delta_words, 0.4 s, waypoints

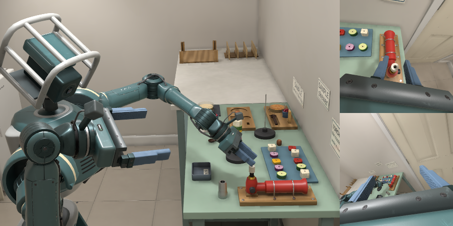R -56 348 751, 88 17 45, 37 34 -86, 110. L 240 717 1297, 72 65 -22, -30 0 -95, 38. Base. Camera 1754, -2 38 93, 100 6 0

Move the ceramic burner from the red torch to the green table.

R right 0 L left 2 down 27 near 1 tipaway 0 B500500500
